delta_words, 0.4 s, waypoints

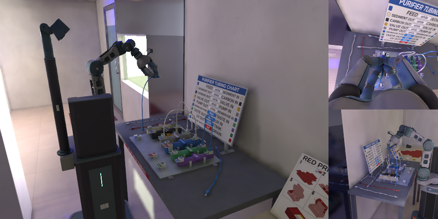R -70 297 1659, 62 77 10, -17 26 -95, 4, tips 0 -10 158, 10 0 159, 0 14 158, -13 0 158. Base. Camera 728, -1 32 95, 100 2 0

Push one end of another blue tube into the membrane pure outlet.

R right 5 up 12 near 28 tipnear 4 ccw 3 tipright 1 close 4t500507496i489500495m500490495r510500495
